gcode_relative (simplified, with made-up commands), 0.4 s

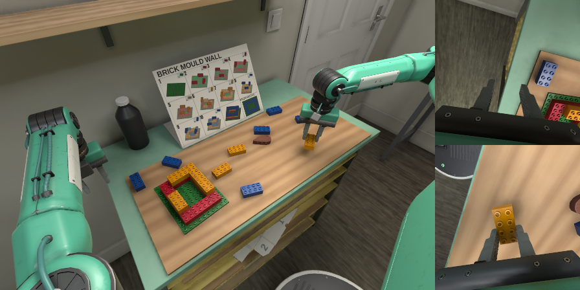R 436 -323 67, -1 0 -100, 94 35 0, 30. L 795 286 109, 0 0 -100, -17 -98 0, 44. Camera 287 315 600, 50 -52 -70, -74 -67 -4

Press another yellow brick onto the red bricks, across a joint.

T1 G91 G1 X24.4 Y92.6 Z20.5 A-0.1 B0.1 C-5.9 S20.3
T2 G91 G1 X0.1 Y0.5 Z-0.2
